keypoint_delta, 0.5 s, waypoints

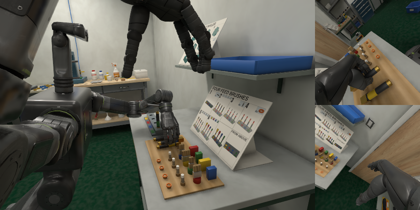R 9 21 286, 0 100 0, 98 0 21, 96, tips 15 -12 123, 21 106 124, 4 106 125, -13 107 122, -28 104 102. L 19 397 742, 0 100 -2, -15 2 99, 14, tips 16 -32 124, 21 -61 125, 4 -60 125, -12 -59 121, -28 -58 109. Base. Camera 462, -2 28 96, 100 7 0

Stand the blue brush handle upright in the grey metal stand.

R500500501499499497499500499 L505431529491499468489497496t502476490i499514495m500505498r500502499l500500500 B500500500
